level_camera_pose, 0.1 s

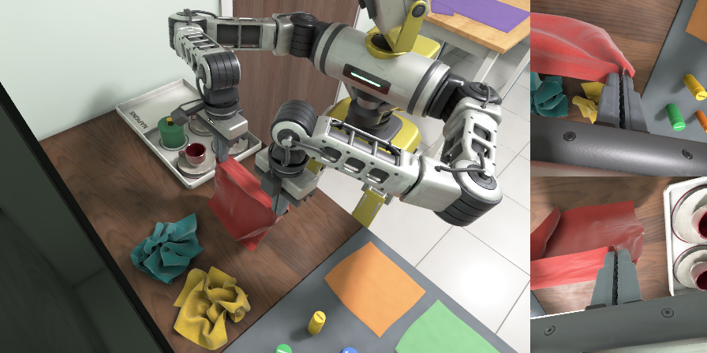R -67 563 536, -3 100 -3, -68 0 74, 2. L 57 563 399, -3 100 -3, 68 0 -74, 2. Base. Camera 750, 4 76 65, 100 -5 0
R483641384497600497432500574002 L514641350497600497568500426002 B500500500

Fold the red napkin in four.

R482633383494600494432500574000 L513633348494600494568500426004
